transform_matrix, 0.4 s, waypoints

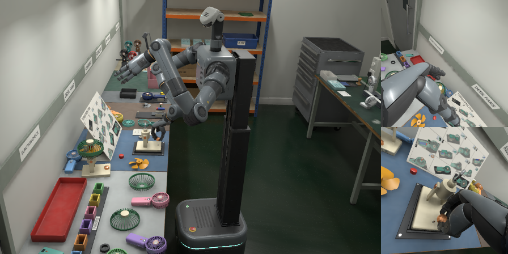R 359 -37 74, 0 0 -100, 86 -51 0, 18, tips 16 28 123, 25 63 125, 6 62 124, -14 43 56. L 535 211 584, 48 -70 -53, -63 -69 35, 96, tips 17 13 122, 29 -106 123, 6 -107 125, -18 -107 121. Base. Camera 515 1933 1128, -16 -88 -44, -99 16 4
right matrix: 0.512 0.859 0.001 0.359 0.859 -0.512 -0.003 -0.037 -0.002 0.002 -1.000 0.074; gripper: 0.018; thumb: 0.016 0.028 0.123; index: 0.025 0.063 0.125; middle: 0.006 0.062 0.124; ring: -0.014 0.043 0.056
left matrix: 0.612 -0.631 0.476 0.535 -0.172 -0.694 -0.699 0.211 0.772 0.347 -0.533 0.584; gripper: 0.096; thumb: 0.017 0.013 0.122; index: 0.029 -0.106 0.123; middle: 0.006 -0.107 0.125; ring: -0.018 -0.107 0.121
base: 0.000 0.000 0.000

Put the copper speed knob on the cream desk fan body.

right matrix: 0.512 0.859 0.000 0.360 0.859 -0.512 -0.003 -0.029 -0.002 0.002 -1.000 0.056; gripper: 0.003; thumb: 0.017 0.040 0.120; index: 0.024 0.056 0.122; middle: 0.006 0.058 0.123; ring: -0.013 0.043 0.056
left matrix: 0.612 -0.631 0.476 0.535 -0.171 -0.694 -0.700 0.211 0.772 0.347 -0.533 0.584
